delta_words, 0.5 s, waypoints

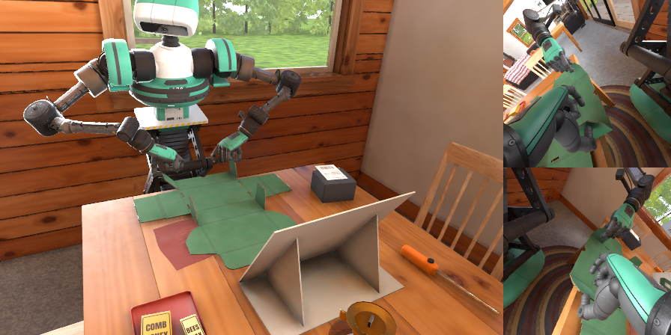R -274 553 1060, 5 100 2, 89 -5 45, 26, tips 14 20 105, 16 79 108, 6 44 74, -10 41 66, -22 39 59. L -75 551 1160, -6 100 -3, 89 7 44, 25, tips 14 -21 105, 16 -78 108, 6 -44 74, -10 -40 66, -21 -39 59. Base. Camera 607, 2 44 90, 100 -4 0

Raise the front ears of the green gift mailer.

R right 35 down 4 away 19 tipaway 6 tipright 12 open 2t501497500i500499500m500500500r499500500l501500500 L left 35 down 4 near 18 tipnear 6 tipleft 12 open 4t502505501i500499499m500500500r500500500l501500500 B500500500
